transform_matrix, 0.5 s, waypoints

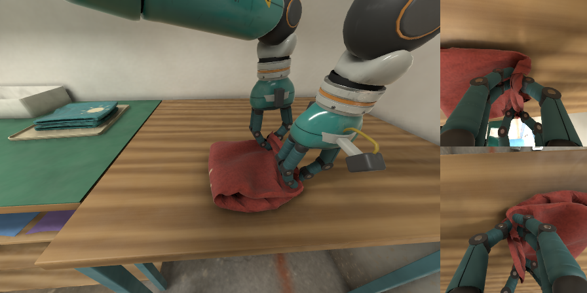R 392 -145 43, 10 4 -99, -7 100 3, 0, tips 0 -8 146, 12 6 148, -12 5 147. L 499 -123 53, -5 -14 -99, 7 -99 13, 0, tips 0 10 146, 12 -6 147, -12 -5 147. Base. Head 0 36. Camera 196 0 255, 81 0 -58, 0 -100 0
right matrix: -0.992 -0.075 0.097 0.392 -0.071 0.997 0.042 -0.145 -0.100 0.035 -0.994 0.043; gripper: 0.000; thumb: 0.000 -0.008 0.146; index: 0.012 0.006 0.148; middle: -0.012 0.005 0.147
left matrix: 0.996 0.074 -0.045 0.499 0.067 -0.988 -0.137 -0.123 -0.055 0.133 -0.990 0.053; gripper: 0.000; thumb: 0.000 0.010 0.146; index: 0.012 -0.006 0.147; middle: -0.012 -0.005 0.147
base: 0.000 0.000 0.000
head: 0.000 0.621

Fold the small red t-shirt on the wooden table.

right matrix: -0.993 -0.074 0.097 0.391 -0.071 0.997 0.033 -0.137 -0.099 0.026 -0.995 0.056; thumb: 0.000 0.023 0.128; index: 0.012 -0.018 0.135; middle: -0.012 -0.017 0.134
left matrix: 0.996 0.074 -0.045 0.499 0.069 -0.991 -0.114 -0.118 -0.053 0.110 -0.992 0.063; thumb: 0.000 -0.019 0.128; index: 0.012 0.017 0.134; middle: -0.012 0.016 0.135
head: 0.001 0.621
